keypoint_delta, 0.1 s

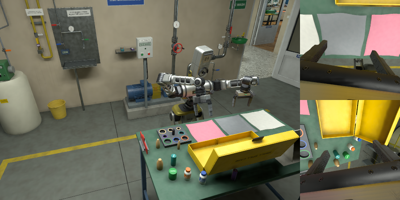R 334 694 1043, 12 88 -45, 52 -44 -73, 110. L 702 785 1299, 0 100 0, -100 0 -6, 110. Base. Camera 1037, -1 49 87, 100 2 0

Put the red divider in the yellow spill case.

R494508501517501511482498492 L500500500 B500500500
